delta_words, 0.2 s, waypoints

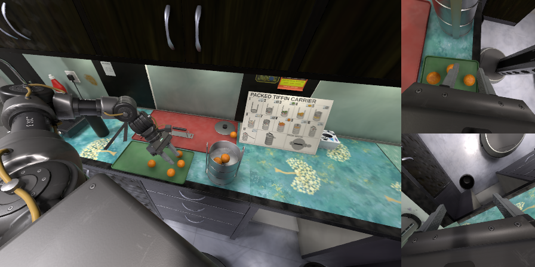R 605 331 -108, 0 100 0, -84 0 54, 110. L -122 539 398, 56 79 -24, -35 -4 -94, 42. Base. Head 33 44. Camera 657, 0 69 72, 100 0 0

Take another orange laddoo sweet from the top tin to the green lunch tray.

R away 1 L right 40 up 40 tipaway 3 ccw 4 tipleft 7 B500500500 E498500
